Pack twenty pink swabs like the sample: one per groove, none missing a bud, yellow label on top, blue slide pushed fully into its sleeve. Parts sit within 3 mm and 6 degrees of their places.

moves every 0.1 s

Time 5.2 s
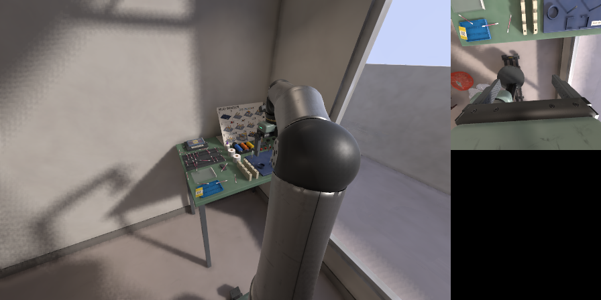C532 R545582382500600500591500541110e528527293

hold
B505500500
B517500500
B533500500
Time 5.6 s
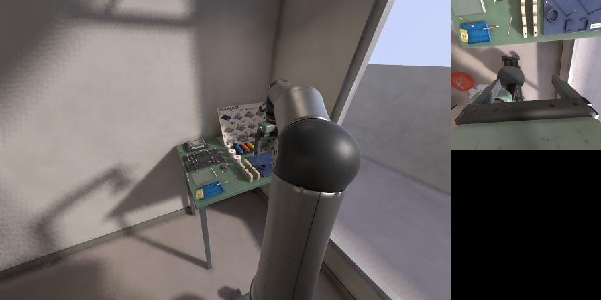C532 R545582382500600500591500541110e529527292

B546500500
B552499500
B550499500
B541500500
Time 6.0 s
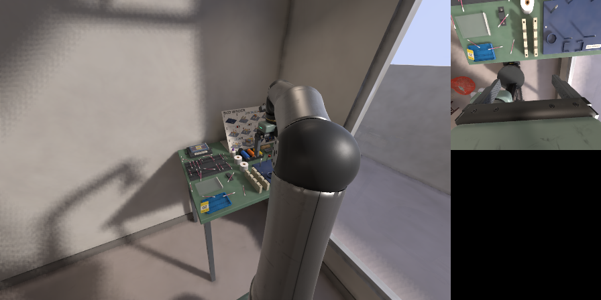C532 R545582382500600500591500541110e529527291

B527500500
B511500500
hold
hold
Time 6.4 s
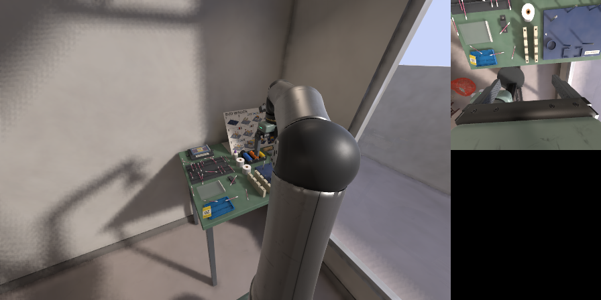C532 R545582382500600500591500541110e528527294

hold
hold
hold
R500498500
R500493500e500493500
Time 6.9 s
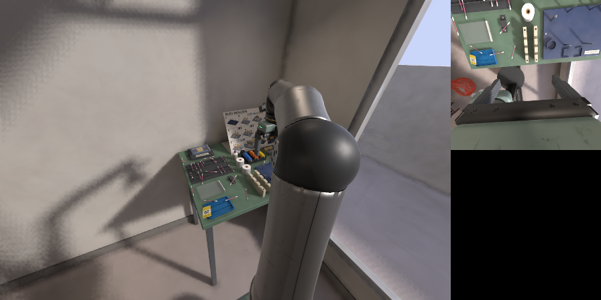C532 R545581382500600500591500541110e528527293

R500486500e500485500
R500480500e500480500
R500476500e500479500
R500474500e500479500
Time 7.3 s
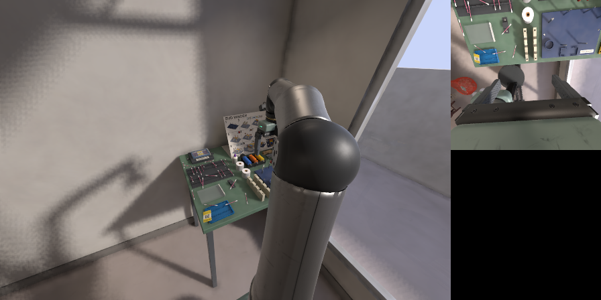C532 R545580382500600500591500541110e528528293

R500477500e500479500
R500480500e500479500
R500480500e500479500
R500479500e500479500
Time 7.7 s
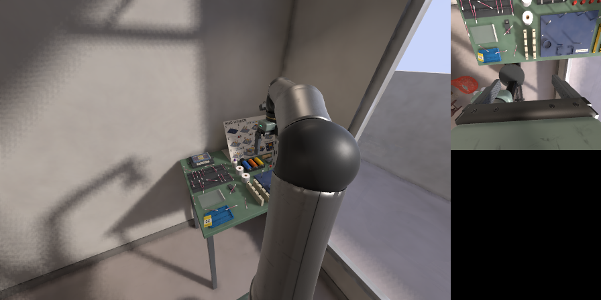C532 R545580382500600500591500541110e528528293

R500479500e500479500
R500479500e500479500
R500480500e500479500
R500483500e500479500
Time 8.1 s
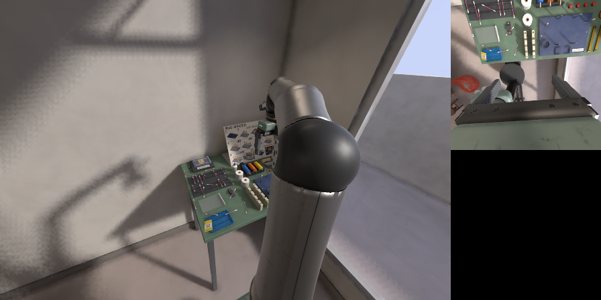C532 R545580382500600500591500541110e528528293

R500488500e500481500
R500494500e500490500
hold
hold
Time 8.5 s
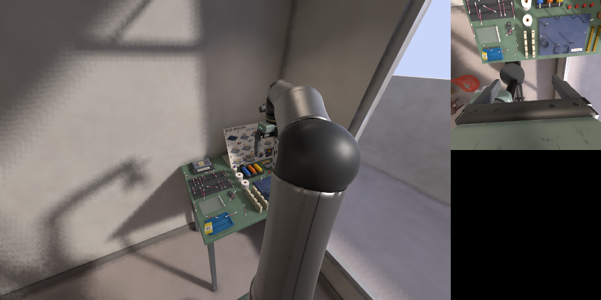C532 R545582382500600500591500541110e528527293

hold
hold
R496508501500500500460
R490518502500500500460
R484529503500500500460
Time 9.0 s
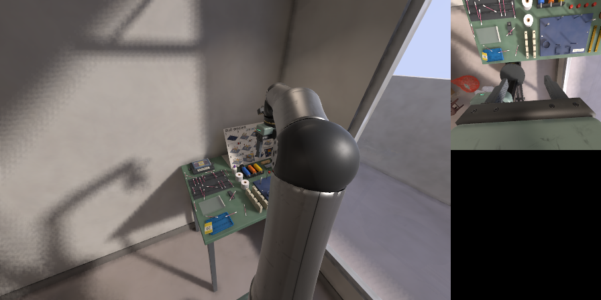C532 R543586383500600500591500541070e528527293

R481536503500500500460
R479541503500500500462
R477544504
R476545504
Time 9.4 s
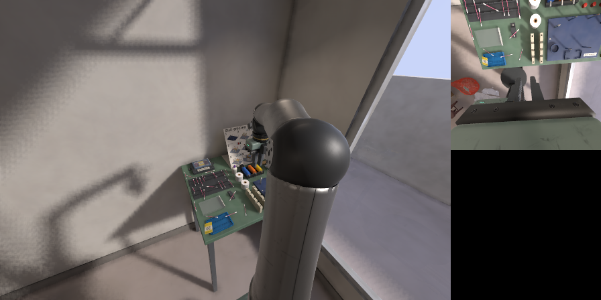C532 R533603384500600500591500541018e527527296

R476545504
R477544503
R477544503
R476544504
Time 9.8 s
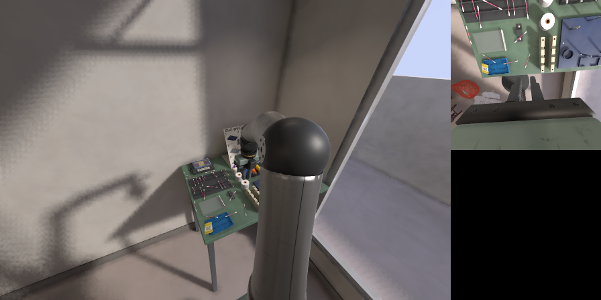C532 R523623386500600500591500541018e525529303

R476544504
R478542504
R480539503
R484531502
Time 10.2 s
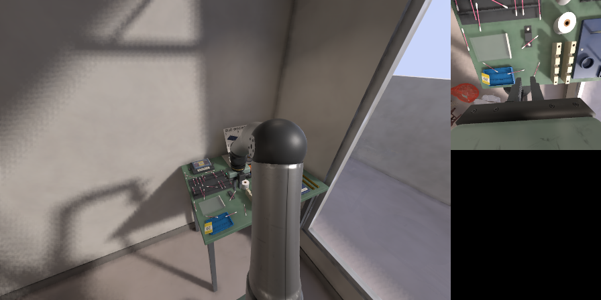C532 R513642387500600500591500541018e523534312

R488522502
R494511501
hold
R500499500
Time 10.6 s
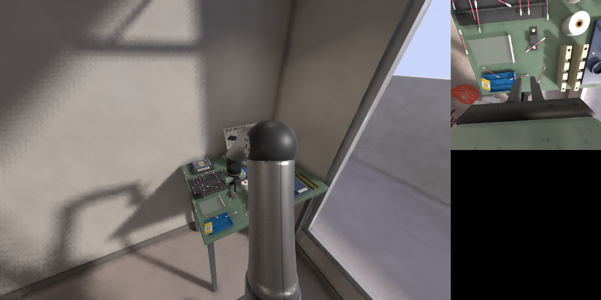C532 R510648388500600500591500541018e522535316

hold
R499500500500501500526
R494502495500502499500
R487505490501503499500
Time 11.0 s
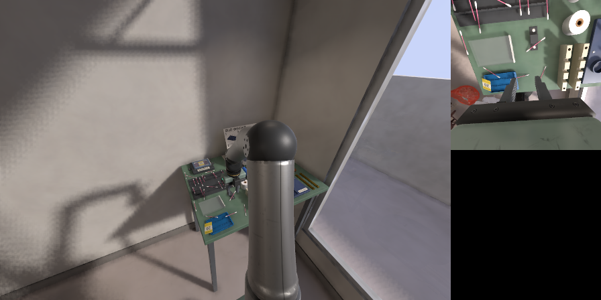C532 R509648387500600500592500540044e521535316

R480509484501505498500
R475512478501507497500
R469514475501507496500
R467515474502508496500
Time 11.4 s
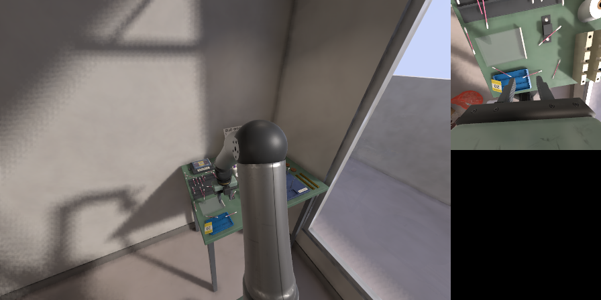C532 R498653378505600502595495531044e515534313

R467518474501508496500
R468520474501508496500
R471522477501508496500
R475523480501507497500
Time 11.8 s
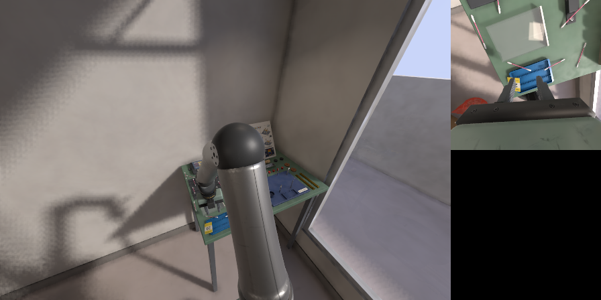C532 R484662367511599503597488519044e504536312

R482520485500505498500
R487514489500504498500
R494507494
hold
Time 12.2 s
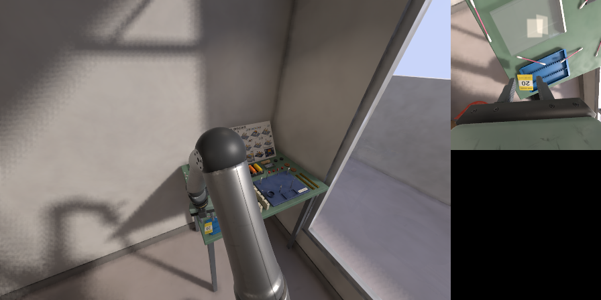C532 R478668362515599502598485513044e498538314

R500500501
hold
R500502500
R501509498
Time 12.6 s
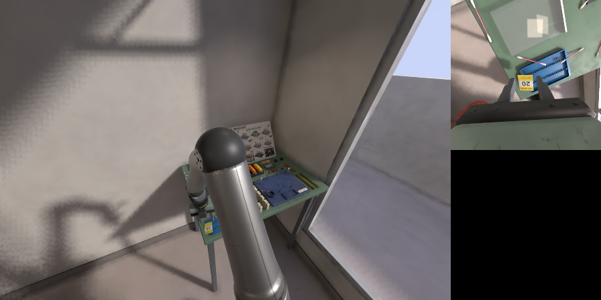C532 R478669362514599502598485513044e497538314

R501517497
R501519497499500500500
R501515499
R501508500
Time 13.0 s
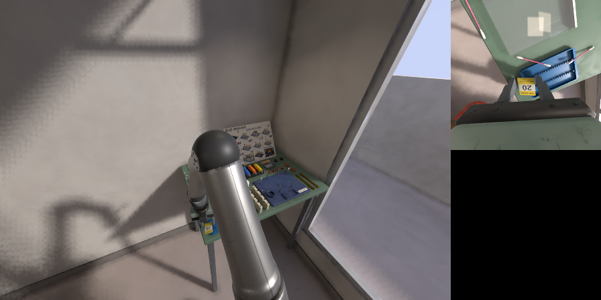C532 R479676361514599501598486513044e495542318

hold
hold
hold
R500500500500500500497
hold
